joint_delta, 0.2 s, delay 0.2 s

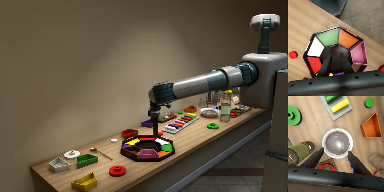R joints 49 53 -49 95 -113 98 -27, 598 -415 122, 0 0 -100, 86 -51 0, 94. L joints 74 68 -93 112 77 -76 83, 507 414 109, 0 0 -100, -60 80 0, 34. Torso joints 859. Base. Camera -526 1536 764, 69 -68 -26, -71 -71 -1

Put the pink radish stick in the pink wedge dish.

R500501501502501500501500 L514332496474492469551500 B500500500
